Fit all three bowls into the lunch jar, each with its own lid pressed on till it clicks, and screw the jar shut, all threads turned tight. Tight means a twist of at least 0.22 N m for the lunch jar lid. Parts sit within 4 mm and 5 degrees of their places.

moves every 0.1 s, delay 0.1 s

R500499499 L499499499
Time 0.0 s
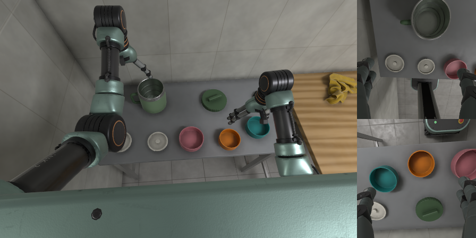C562 R566663336500600500400500494126t500425646i512574647m488574647e574626259 L447637370500600500600500506126t500575645i512426647m488426647e446605294

B500499495
B501496483
B501493466
B502489451
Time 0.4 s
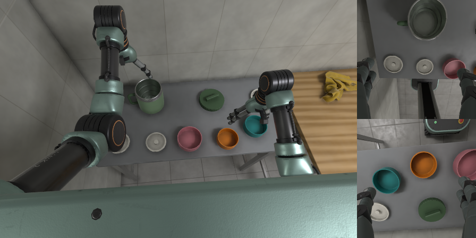C562 R567663336500600500400500495126t500425646i512574647m488574647e575626260 L447638370500600500600500506126t500575645i512426647m488426647e446605294

B502486438
L504498498 B502484432
B502484427
B502485431
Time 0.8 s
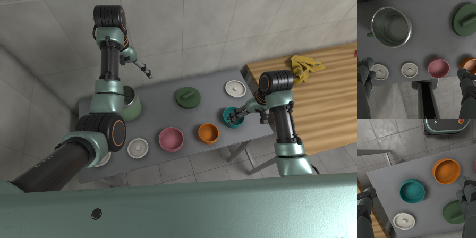C563 R566664336500600500400500495126t500425646i512574647m488574647e573626261 L447638370500600500600500506126t500575645i512426647m488426647e443605293

B502487439
R497498498 B502489451
B501492464
B501496482
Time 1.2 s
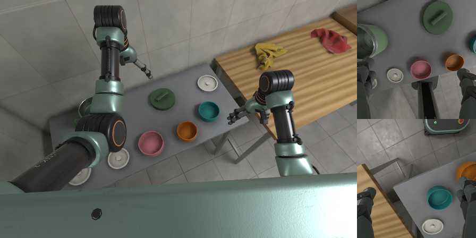C562 R566664336500600500400500495126t500425646i512574647m488574647e573626260 L447637370500600500600500506126t500575645i512426647m488426647e444605294

hold
hold
hold
hold
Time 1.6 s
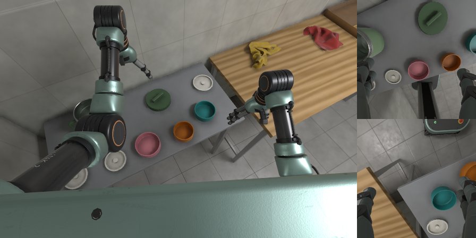C562 R566663336500600500400500495126t500425646i512574647m488574647e574626259 L447638370500600500600500506126t500575645i512426647m488426647e446605294

hold
L497507491t500498500i500502500m500502500
L491517482t500490500i500510500m500510500
L485527472t500488500i500512500m500512500
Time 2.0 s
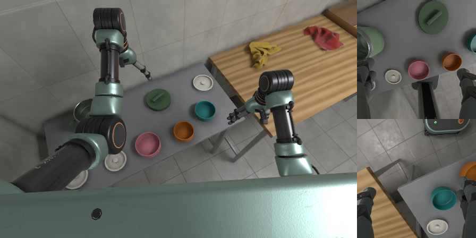C562 R566664336500600500400500495126t500425646i512574647m488574647e574626259 L446640368500600500600500506126t500574646i512427647m488427647e445606293

L481532466t500489500i500511500m500511500
L480535464t500492500i500511500m500511500
L481537463t500493500i500511500m500511500
L481539462t500494500i500511500m500511500
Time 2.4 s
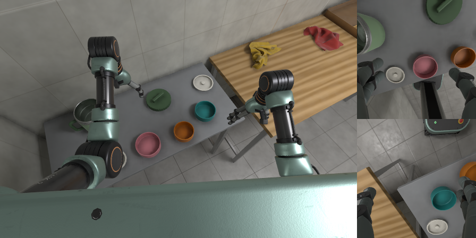C562 R566663336500600500400500495126t500425646i512574647m488574647e575626260 L439653355500600500600500506102t500561646i512442647m488442647e442617281

L481538462t500494500i500511500m500511500
L480537463t500494500i500511500m500511500
L480539462t500493500i500511500m500511500
L480539463t500492500i500511500m500511500
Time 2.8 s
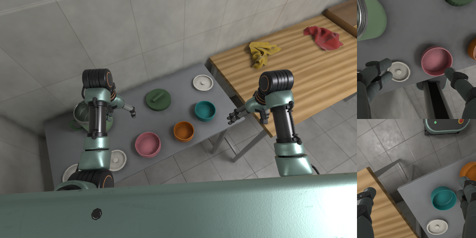C562 R566663336500600500400500495126t500425646i512574647m488574647e574626260 L431670340500600500600500506081t500553646i512455647m488455647e436626264

L481540463t500491500i500512500m500512500
L482540465t500491500i500512500m500512500
L482541464t500491500i500512500m500512500
L482541466t500491500i500506500m500506500
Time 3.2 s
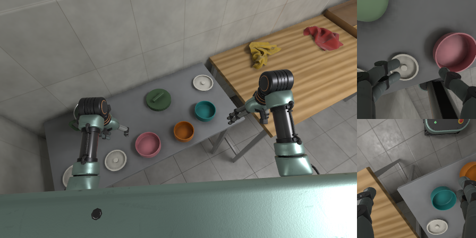C562 R566663336500600500400500495126t500425646i512574647m488574647e575626260 L423687325500600500600500506058t500543646i512468647m488468647e429630247

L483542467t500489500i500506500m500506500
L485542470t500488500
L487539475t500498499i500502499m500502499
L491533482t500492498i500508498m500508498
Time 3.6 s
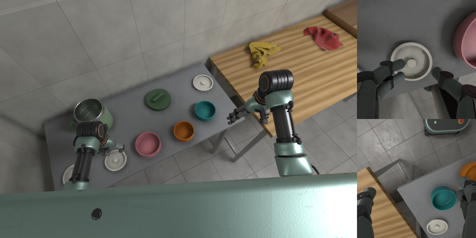C562 R566663337500600500400500495126t500425646i512574647m488574647e575626260 L417704312500600500600500506039t500531646i512475647m488475647e423630236

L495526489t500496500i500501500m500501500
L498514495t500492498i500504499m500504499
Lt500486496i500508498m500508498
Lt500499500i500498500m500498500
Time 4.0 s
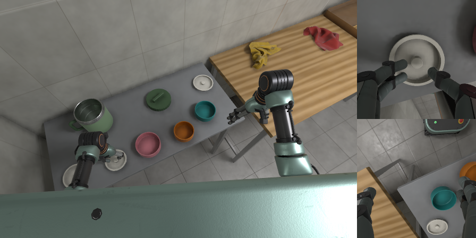C562 R566663337500600500400500495126t500425646i512574647m488574647e574626260 L414714309500600500600500506030t500525645i512478646m488478646e421630233

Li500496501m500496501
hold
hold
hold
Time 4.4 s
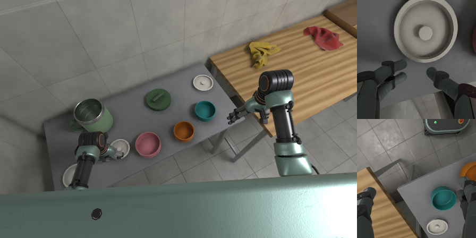C562 R566663337500600500400500495126t500425646i512574647m488574647e574626260 L414713309500600500600500506031t500525645i512477646m488477646e421630233

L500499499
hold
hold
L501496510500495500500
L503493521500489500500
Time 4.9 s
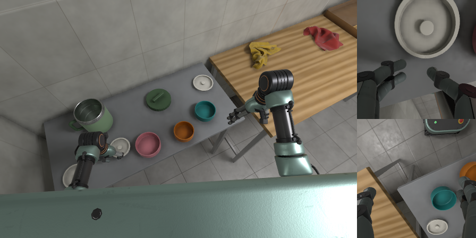C562 R566663337500600500400500495126t500425646i512574647m488574647e574626260 L414713309500600500600500506032t500525645i512476646m488476646e421630233

L505493531501485500500
L505496534500484500500
L504501529500485500500
L503506519500488500500
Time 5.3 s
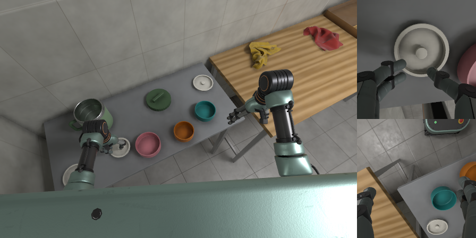C562 R566663337500600500400500495126t500425646i512574647m488574647e574626260 L416711322500600500596500527032t500525645i512476646m488476646e423630244

L501506508
L500501502501498500500
hold
L500499499
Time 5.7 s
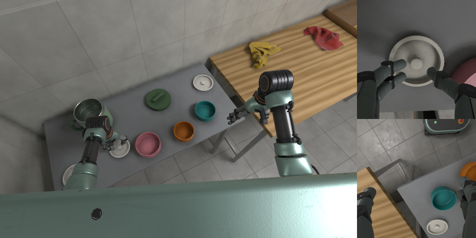C562 R566663336500600500400500495126t500425646i512574647m488574647e575626260 L417713325500600500594500535032t500525645i512476646m488476646e425629250

L499501500
L500509500
L500518499
L500521499
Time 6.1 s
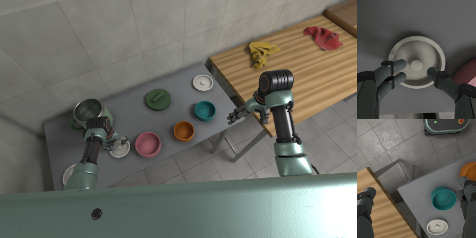C562 R566663336500600500400500495126t500425646i512574647m488574647e574626260 L417716325500600500594500535032t500525645i512476646m488476646e425629251

L500518499
L500510499
hold
hold
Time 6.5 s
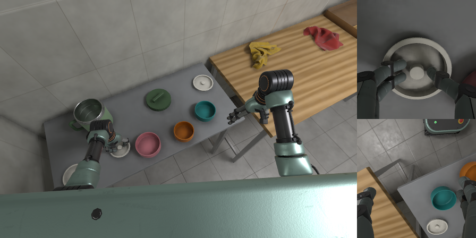C562 R566663336500600500400500495126t500425646i512574647m488574647e574626260 L417722326500600500594500535032t500525645i512476646m488476646e425628254

L500501499500500500500
Lt500497501i500503501m500503501
Lt500496500i500504500m500504500
hold
L500502498t500495500i500505500m500505500
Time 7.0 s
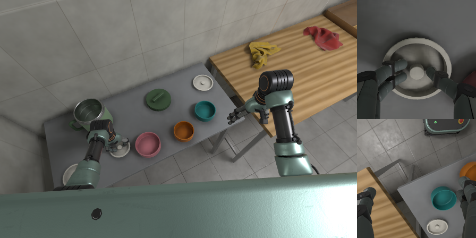C562 R566663337500600500400500495126t500425646i512574647m488574647e574626260 L417722326500600500594500535029t500524646i512478647m488478647e425628255

Lt500495500i500505500m500505500
hold
Lt500495500i500505500m500505500
Lt500495500i500505500m500505500
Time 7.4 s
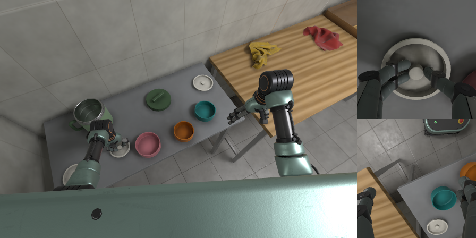C562 R566663337500600500400500495126t500425646i512574647m488574647e574626260 L417722326500600501594500535020t500520645i512483647m488482646e425628255

Lt500499500i500505500m500500501
Lt500501500i500505500m500499500
Li500505500
Lt500494498i500504499m500505499
Lt500480492i500512495m500514495
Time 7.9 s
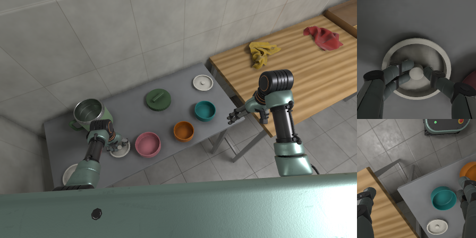C562 R566663337500600500400500495126t500425646i512574647m488574647e574626260 L417722326500600501594500535017t500520646i512488647m488483647e425628255

Lt500469484i500521489m500523490
Lt500467481i500523487m500525488
Li500522488m500525488
Lt500469482i500521489
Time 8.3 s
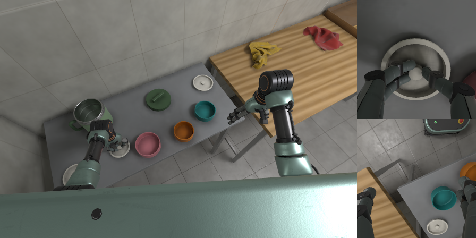C562 R566663336500600500400500495126t500425646i512574647m488574647e574626260 L417722326500600500594500535011t500516645i512491645m488485646e425628254

hold
Lt500470483
L500500498
L500496498
L500489498
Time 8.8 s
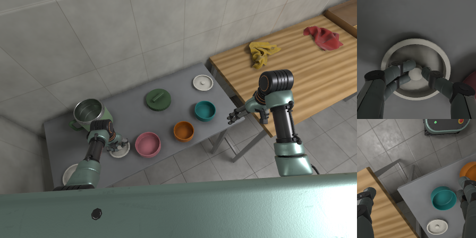C562 R566663336500600500400500495126t500425646i512574647m488574647e574626260 L417722326500600500594500535011t500516644i512491645m488484646e425628255

L500481498t500474487i500517492m500522491
L500474499t500478490i500514494m500519493
L500465499m500519492
L500458499
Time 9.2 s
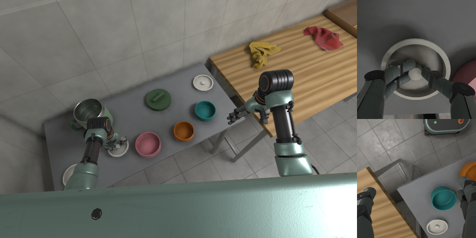C562 R566663336500600500400500495126t500425646i512574647m488574647e575626260 L417714325500600500594500535011t500516644i512490646m488484646e425629251

L500454499t500477489i500516493m500521491
L500453499t500474486i500518491m500523489
L500459499t500471484i500521489m500526487
L500466500t500470483i500522489m500527487
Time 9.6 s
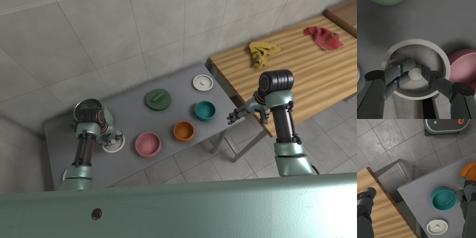C562 R566663336500600500400500495126t500425646i512574647m488574647e575626260 L417695325500600501594500535011t500516645i512490646m488484646e423629246

L500480500
Li500521489
Lt500472485i500519490m500525488
Lt500478489i500515493m500521491
Lt500479490i500514493m500520491
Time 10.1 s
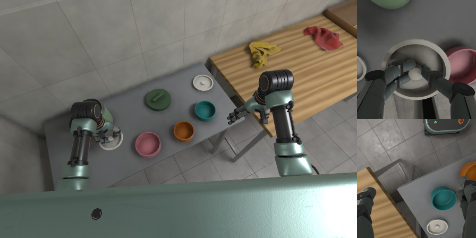C562 R566663336500600500400500495126t500425646i512574647m488574647e575626260 L417688325500600500594500535011t500516645i512490646m488484646e422629246

B500500493
B501499481
B502498466
L501499499 B502497454
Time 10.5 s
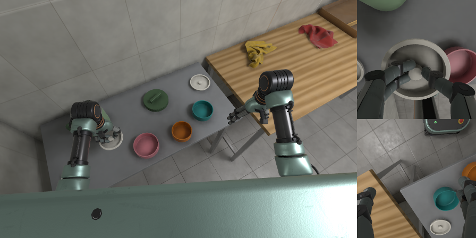C562 R566663337500600500400500495126t500425646i512574647m488574647e575626261 L417688326500600500594500535011t500516645i512490646m488484646e422629245

B502497442
B503496433
B504495427
B504495422
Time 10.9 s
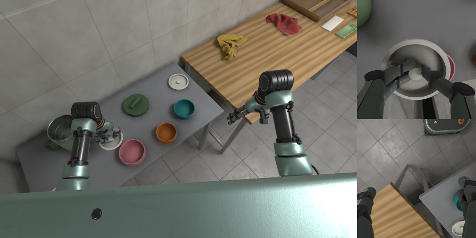C562 R566663336500600500400500495126t500425646i512574647m488574647e573626262 L417688325500600500594500535011t500516645i512490646m488484646e421629243

B503495422
R500499499 B503496424
B503496429
B503496435
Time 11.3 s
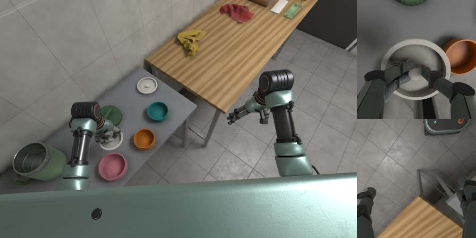C562 R566663336500600500400500495126t500425646i512574647m488574647e573626261 L417688325500600500594500535011t500516645i512490646m488484646e421629243

B502496444
B502497456
B501498469
B501499483
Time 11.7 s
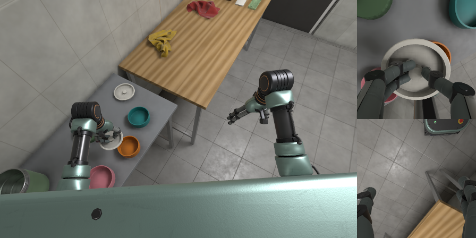C562 R566663336500600500400500495126t500425646i512574647m488574647e574626261 L417688325500600500594500535011t500516645i512490646m488484646e421629245

hold
hold
hold
hold
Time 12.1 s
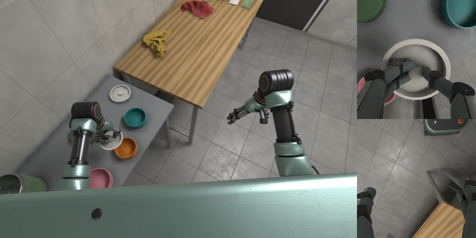C562 R566663336500600500400500495126t500425646i512574647m488574647e575626260 L417688325500600500594500535011t500516645i512490646m488484646e422629246

hold
hold
L510504497
L519510495
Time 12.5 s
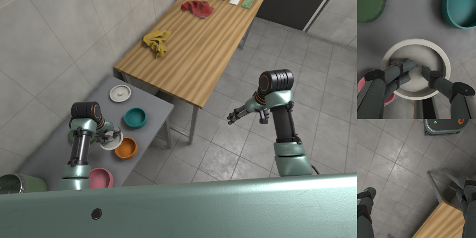C562 R566663336500600500400500495126t500425646i512574647m488574647e574626260 L417688325500600500594500535011t500516645i512490646m488484646e422629246

L523520494
L520527495
L514528495
L506522498t500477489i500515493m500522490
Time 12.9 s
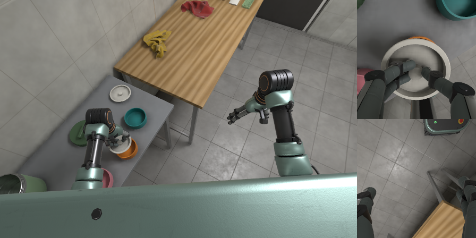C562 R566663336500600500400500495126t500425646i512574647m488574647e574626260 L426698324500600500594500535011t500516645i512490646m488484646e430630245

L501513499t500478490i500514494
Lt500479491m500521491
hold
hold
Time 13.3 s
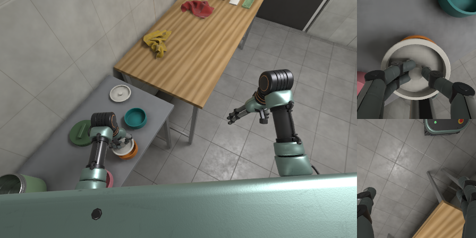C562 R566663336500600500400500495126t500425646i512574647m488574647e575626260 L427703323500600500594500535012t500516645i512490646m488484646e432630245

L501506500
L501513500
L501516500
L500515500
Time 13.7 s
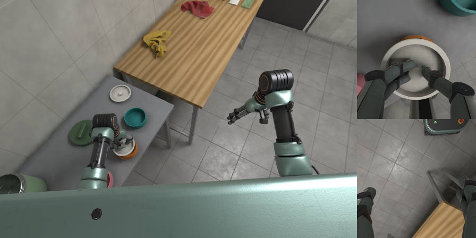C562 R566663336500600500400500495126t500425646i512574647m488574647e574626260 L427706324500600500594500535012t500516645i512490646m488484646e432630246

L500514500500500500500
L499512499
L500510499
L500510499
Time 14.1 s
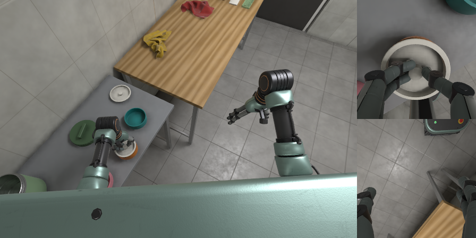C562 R566663336500600500400500495126t500425646i512574647m488574647e574626260 L427712324500600500594500535012t500516645i512490646m488484646e432630248

L500510499
L499510499
L499513498t500476488i500516493m500524489
L499515498t500472485i500520490m500523490
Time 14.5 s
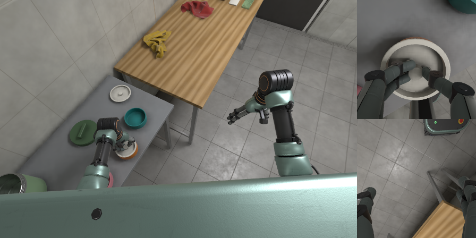C562 R566663337500600500400500495126t500425646i512574647m488574647e574626261 L427715325500600501594500535011t500516645i512490646m488484646e431630250

Lt500470482i500522488m500526488
Lm500526489
Lt500470483
hold
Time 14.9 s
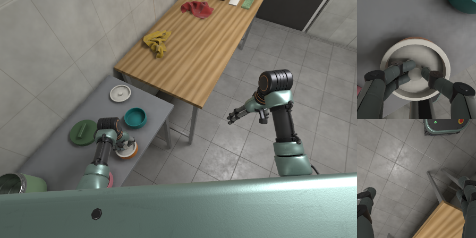C562 R566664337500600500400500495126t500425646i512574647m488574647e573626262 L426715326500600500594500535011t500515644i512490645m488484645e431630251

L499513498
L499509498
L498503498
L495493496
L490482494
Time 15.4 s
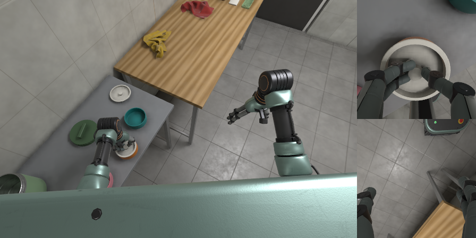C562 R566663337500600500400500495126t500425646i512574647m488574647e574626261 L427714324500600500594500535011t500515644i512491645m488484646e432630250

L480471489t500472485i500520490m500524490
L470468482t500478489i500516492m500520492
L461471478t500477489
L457476477t500474487i500519491m500523490
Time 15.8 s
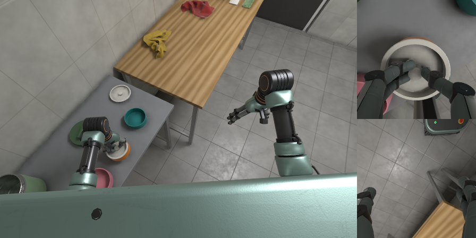C562 R566663336500600500400500495126t500425646i512574647m488574647e574626260 L417704319500600500594500535011t500515644i512490645m488484646e425630242

L454480477t500472484i500521489m500525488
L453483476t500470483i500522488m500526488
L452484475
L453485475
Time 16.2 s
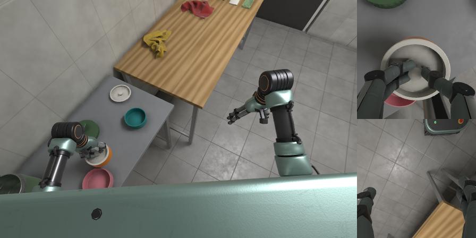C562 R566663336500600500400500495126t500425646i512574647m488574647e575626260 L399696309500600500594500535011t500515644i512490645m488484646e406625232

L453485475
L455485476
L461487479
L469489484
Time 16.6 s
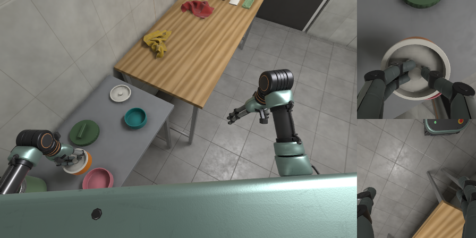C562 R566663337500600500400500495126t500425646i512574647m488574647e575626260 L380690300500600500594500535011t500515644i512490645m488484646e385612224

L483493491
L494497496
hold
hold
